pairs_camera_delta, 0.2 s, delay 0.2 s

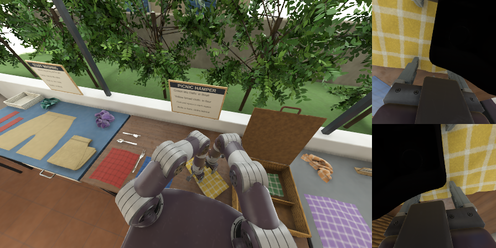R 180 339 962, 0 66 75, -54 -63 56, 76. L 79 387 919, 0 66 75, 55 63 -56, 76. Base. Head 15 48. Camera 957, 0 -67 -74

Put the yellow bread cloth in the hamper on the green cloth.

R: position x=+0 y=+3 z=+3 rotation rx=+0.3 ry=+0.0 rz=-0.1 grip=-10 | L: position x=+0 y=+3 z=+3 rotation rx=-0.1 ry=-0.4 rz=+0.3 grip=-10
